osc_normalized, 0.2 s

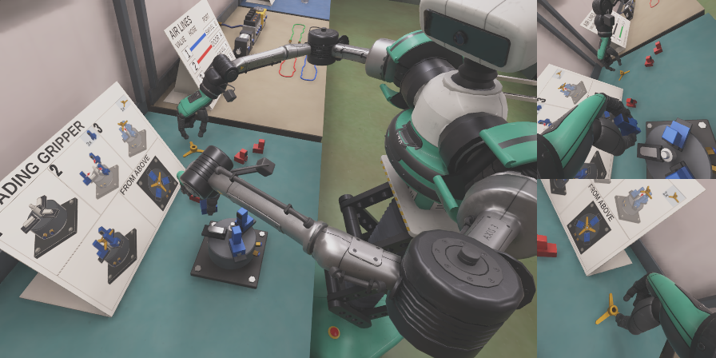R 638 -198 64, 1 1 -100, 92 39 1, 15, tips 15 26 125, 15 68 126, 6 43 74, -10 40 66, -22 39 60. L 543 122 124, 0 1 -100, -32 95 0, 20, tips 15 -28 124, 24 -64 126, 6 -64 125, -10 -43 56, -22 -42 51. Base. Camera 461 548 634, -7 -71 -70, -99 0 10

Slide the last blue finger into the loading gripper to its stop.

[0.000, 0.000, 0.000, 0.000, 0.000, 0.000, 0.70, 0.000, 0.000, 0.000, 0.000, 0.000, 0.000, 0.000, 0.000, 0.000, 0.000, 0.000, 0.000, 0.000, 0.000, 0.000, 0.087, 0.071, -0.012, -0.002, 0.005, -0.223, 0.89, 0.000, 0.000, 0.000, 0.000, 0.000, 0.000, 0.000, 0.000, 0.000, 0.000, 0.000, 0.000, 0.000, 0.000, 0.000, 0.000, 0.000, 0.000]
